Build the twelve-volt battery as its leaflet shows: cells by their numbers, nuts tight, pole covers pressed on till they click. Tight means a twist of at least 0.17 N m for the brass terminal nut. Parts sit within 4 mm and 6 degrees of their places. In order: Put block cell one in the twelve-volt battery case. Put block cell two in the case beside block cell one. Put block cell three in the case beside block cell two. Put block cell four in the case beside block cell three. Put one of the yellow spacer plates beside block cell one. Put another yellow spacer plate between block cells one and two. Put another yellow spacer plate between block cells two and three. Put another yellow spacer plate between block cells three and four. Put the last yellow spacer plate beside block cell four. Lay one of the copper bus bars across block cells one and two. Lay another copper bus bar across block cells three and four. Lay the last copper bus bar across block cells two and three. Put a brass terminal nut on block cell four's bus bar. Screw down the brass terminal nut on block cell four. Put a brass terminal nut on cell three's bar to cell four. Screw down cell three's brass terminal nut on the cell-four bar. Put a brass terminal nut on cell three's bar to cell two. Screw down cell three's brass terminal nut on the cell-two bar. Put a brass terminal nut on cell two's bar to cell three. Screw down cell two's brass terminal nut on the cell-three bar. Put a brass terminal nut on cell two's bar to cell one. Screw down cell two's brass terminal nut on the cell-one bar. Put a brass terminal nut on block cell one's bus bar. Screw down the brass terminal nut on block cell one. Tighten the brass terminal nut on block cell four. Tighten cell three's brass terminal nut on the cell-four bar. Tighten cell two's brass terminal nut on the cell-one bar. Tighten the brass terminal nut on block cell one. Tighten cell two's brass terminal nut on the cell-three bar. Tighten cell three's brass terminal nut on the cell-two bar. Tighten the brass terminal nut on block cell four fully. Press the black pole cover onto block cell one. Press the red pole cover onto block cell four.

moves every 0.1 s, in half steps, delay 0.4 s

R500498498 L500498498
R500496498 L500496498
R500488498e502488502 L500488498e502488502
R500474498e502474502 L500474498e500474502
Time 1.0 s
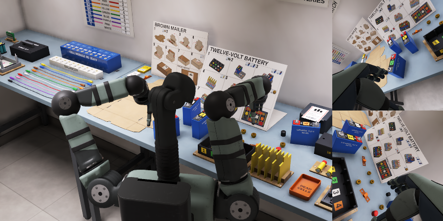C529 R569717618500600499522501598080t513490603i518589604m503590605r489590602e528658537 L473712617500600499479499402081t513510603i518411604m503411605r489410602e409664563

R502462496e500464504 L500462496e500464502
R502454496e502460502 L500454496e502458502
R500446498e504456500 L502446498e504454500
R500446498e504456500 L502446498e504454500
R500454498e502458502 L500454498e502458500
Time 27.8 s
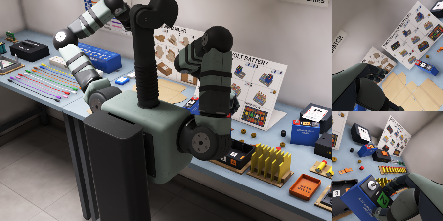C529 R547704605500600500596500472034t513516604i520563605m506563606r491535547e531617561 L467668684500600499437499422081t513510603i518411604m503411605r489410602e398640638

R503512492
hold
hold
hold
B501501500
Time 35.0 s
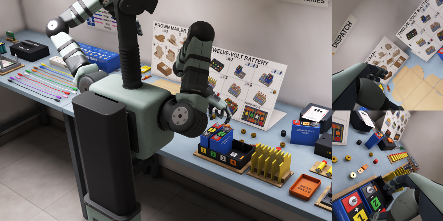C529 R537728639499600497597501475048t513508605i520570606m505569605r491535552e516627606 L452668717500600499437499422081t513510603i518411604m503411605r489410602e383640671

R472494571500396500500
R472498571500398500500
R472500571502398502500
R474502571502398502500
R474504571500398502500
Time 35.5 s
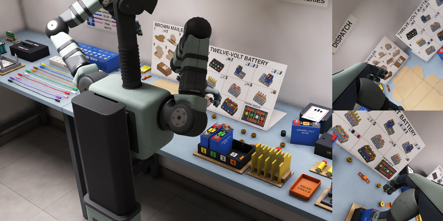C529 R529725657500600498582501557047t513509604i520569606m506569605r491534555e518624602 L452668717500600499437499422081t513510603i518411604m503411605r489410602e383640671

R474508571500398502500
R472512571500398502500
R472516571500398502500
R476522562502410502500
R481526554502422502500
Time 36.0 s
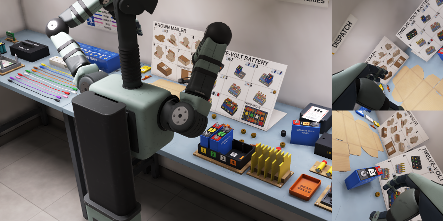C529 R521726679501600499492502600047t513509604i520569606m506569605r491534555e537633603 L452668717500600499437499422081t513510603i518411604m503411605r489410602e383640671

R484528542500436500500
R490530527500456500500
R493526515502474500500
R498514504502488500500
R500502498
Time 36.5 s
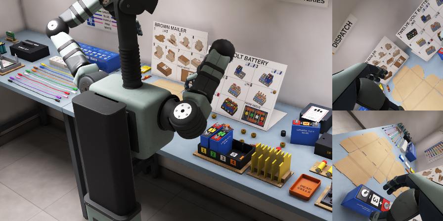C529 R514732697500600499421500561047t513509604i520569606m506569605r491534555e536657619 L452668717500600499437499422081t513510603i518411604m503411605r489410602e383640671

hold
hold
R500518498500502500500t500497500i500503500m500503500
R500538498500502502500
R500542496
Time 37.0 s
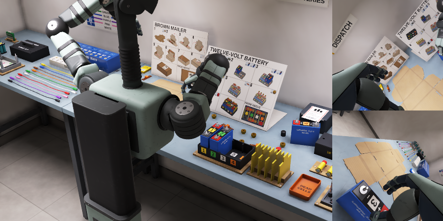C529 R513736700500600500411500546047t513509604i520569606m506569605r491534555e534665623 L452668717500600499437499422081t513510603i518411604m503411605r489410602e383640671

R502532496
R500516496
hold
hold
hold
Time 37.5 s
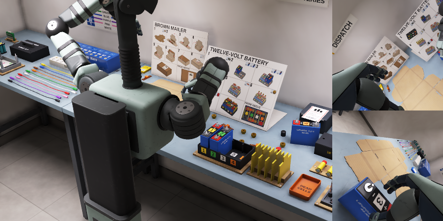C529 R513743700499600500412499547052t513507604i520572606m506572605r491534555e534670624 L452668717500600499437499422081t513510603i518411604m503411605r489410602e383640671

Rt500503500i500499500m500498500
Rt500506500i500496500m500495500
hold
Rt500505500i500496500m500495500
Rt500504500i500495500m500495500
Rt500504500i500495500m500495500
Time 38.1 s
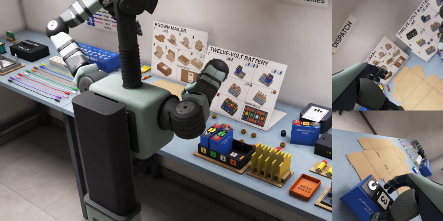C529 R513745700499600500412499547051t513508604i520572606m506571605r491534555e534671624 L452668717500600499437499422081t513510603i518411604m503411605r489410602e383640671

Rt500504500i500495500m500494500
Rt500499500i500494500m500499500
Rt500505499i499496499m499496498
Rt501518496i499491498m499491497r500500498
Rt502531491i498486497m499486495
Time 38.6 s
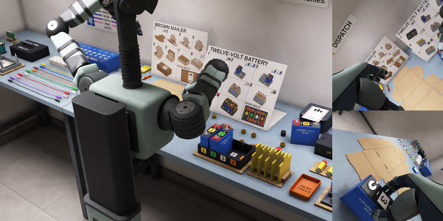C529 R513745700499600500412499547038t513514604i520565606m506564606r491534555e534671624 L452668717500600499437499422081t513510603i518411604m503411605r489410602e383640671

Rt503532490i498485496m500485495r500500497
R502494496t503532490i498483496m500483495
R502472496m500483494r500500498
R505446489t503531489r500500498
R513418469502502500500r500500498
R525404441502504500500
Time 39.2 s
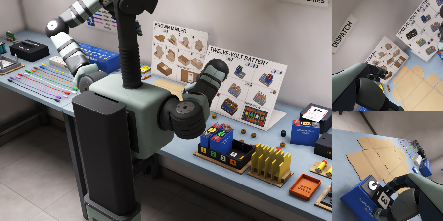C529 R513745700499600500412499547034t513517604i520563605m506563605r491534553e534671624 L452668717500600499437499422081t513510603i518411604m503411605r489410602e383640671

R536404414500506500500r500500498
R545416397500506500500e543398418
R550428391500506500500
R552436389500508500500r500501498
R554444387500508500500
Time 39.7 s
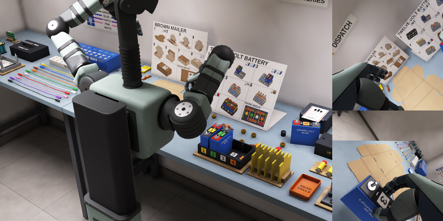C529 R518727690499600500413500550034t513516605i520563605m506563605r492534550e540649614 L452668717500600499437499422081t513510603i518411604m503411605r489410602e383640671

R554448383500506500500
R555454378498506500500
R557462378498508500500r500501499
R559474378500508500500
R559486380500508500500
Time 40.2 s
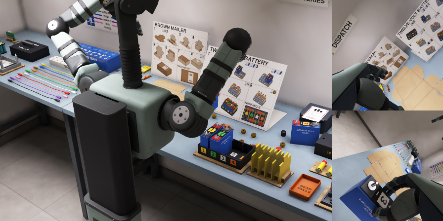C529 R532712660499600500417499556034t513516605i520563605m506563605r491535548e548628586 L452668717500600499437499422081t513510603i518411604m503411605r489410602e383640671

R552506391498508498500e506496417
R544526408498506498500
R529546439
R515558470
R505562489
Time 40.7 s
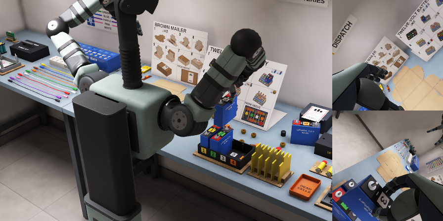C529 R546708629499600501422499562034t513516605i520563605m506563605r491536547e550621558 L452668717500600499437499422081t513510603i518411604m503411605r489410602e383640671

R502556498500500500500
R500550498
R498540496
R498520496
hold
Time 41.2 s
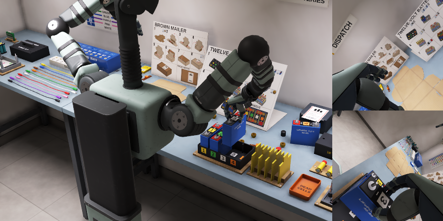C529 R551724621499600500422499563034t513516605i520563605m506563605r491536547e556626559 L453668717500600499437499422081t513510603i518411604m503411605r489410602e383640671

hold
hold
hold
hold
R498492500
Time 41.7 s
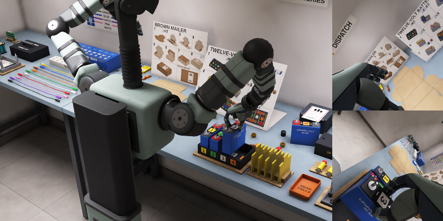C529 R551730620499600500422499563034t513516605i520563605m506563605r491536547e559629562 L453668717500600499437499422081t513510603i518411604m503411605r489410602e383640671

R496492500
hold
hold
hold
R490496505500500498500
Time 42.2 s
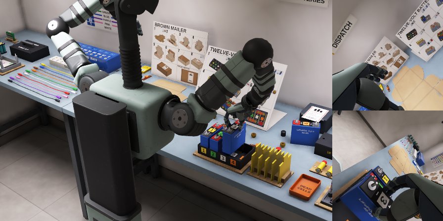C529 R551730621499600500422499563034t513516605i520563605m506563605r491536547e558629562 L453668717500600499437499422081t513510603i518411604m503411605r489410602e383640671

R481500512502500496500
R483504510
R492504501
R500504498
R500504496
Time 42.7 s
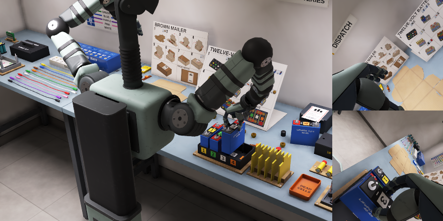C529 R549730622500600500422500563034t513516605i520563605m506563605r491536547e558629564 L453668717500600499437499422081t513510603i518411604m503411605r489410602e383640671

R500504498
R498502498
R498498498
hold
hold
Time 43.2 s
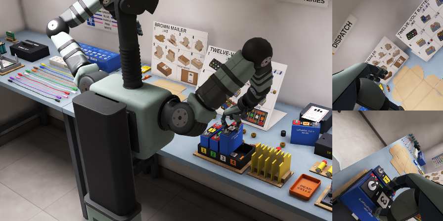C529 R548733623500600501422500563034t513516605i520563605m506563605r491536547e559630566 L453668717500600499437499422081t513510603i518411604m503411605r489410602e383640671

hold
R498512498
R498530498
R500530498
R500520498
hold
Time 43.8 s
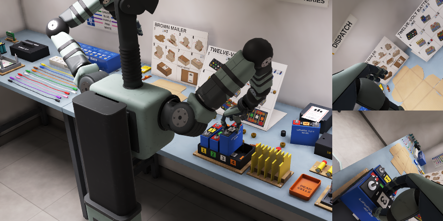C529 R548735623501600501422500563034t513516605i520563605m506563605r491536547e560631567 L452668717500600499437499422081t513510603i518411604m503411605r489410602e383640671

R498496498
hold
hold
hold
R500500498t501525492i499488497m499488496
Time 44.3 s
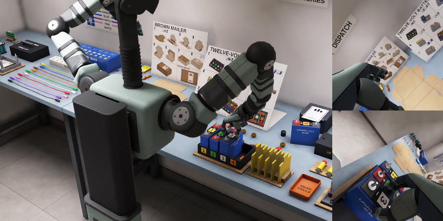C529 R548741623500600501422500563034t513516605i520563605m506563605r491536547e562635570 L453668717500600499437499422081t513510603i518411604m503411605r489410602e383640671

Rt500509498i500496499m499496499
Rt501500500i500501500m500501500
R498498498t501500500
Rt500501500i500502500m501502500
Rt500496500i500503500m500503500r500499502
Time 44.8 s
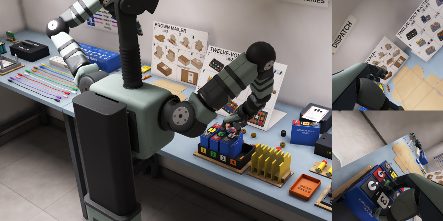C529 R548741623500600501422500563035t513515605i520563605m506563605r491536547e562635570 L452668717500600499437499422081t513510603i518411604m503411605r489410602e383640671

Rt500495500i500506500m500505500
Rt500493500i500510500m500509500r500499504
Rt500496500i500511500m499509500r500499505
Ri500511500m499509500r500499505
Ri500511500r500499504
